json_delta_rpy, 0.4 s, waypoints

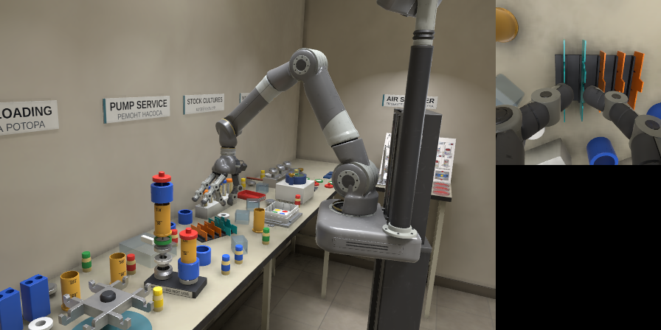R 520 -150 134, -3 14 -99, 60 79 9, 9, tips 0 -17 176, 30 125 157, 0 15 178, -30 125 157. Base. Camera 139 1222 595, 21 -95 -22, -97 -22 3

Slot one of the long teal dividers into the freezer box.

{"arm": {"position": {"x": -6.4, "y": -13.8, "z": -47.1}, "rotation": {"roll": -0.4, "pitch": 0.3, "yaw": 0.6}, "thumb": {"thumb_x": 0.0, "thumb_y": -0.7, "thumb_z": 0.2}, "middle": {"middle_x": 0.0, "middle_y": 0.3, "middle_z": 0.1}}}
